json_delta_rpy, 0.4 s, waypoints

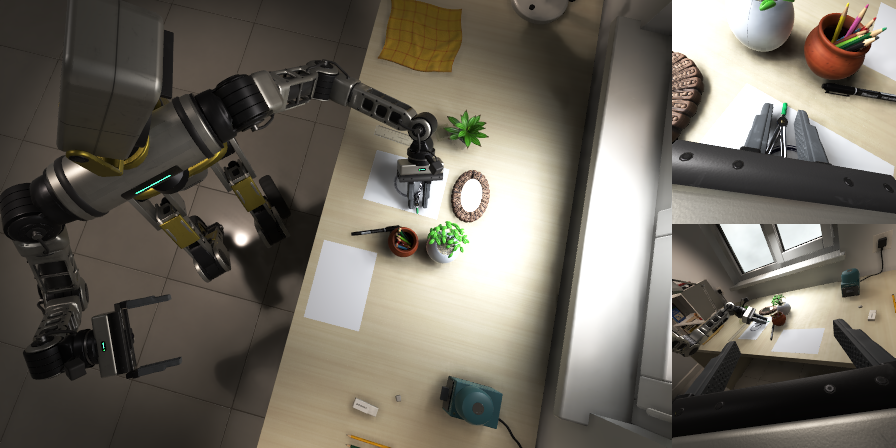R 367 -110 1031, 30 94 -16, 94 -32 -14, 110. L 367 512 767, 68 -35 -64, -46 -89 0, 27. Camera 481 195 1803, -17 9 -98, 50 86 0

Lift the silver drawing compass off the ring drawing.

{"right": {"position": {"x": 0.0, "y": 0.1, "z": 0.0}}, "left": {"position": {"x": -0.1, "y": 0.0, "z": -1.8}, "rotation": {"roll": 0.0, "pitch": -0.2, "yaw": 0.1}, "grip": 0.15}}
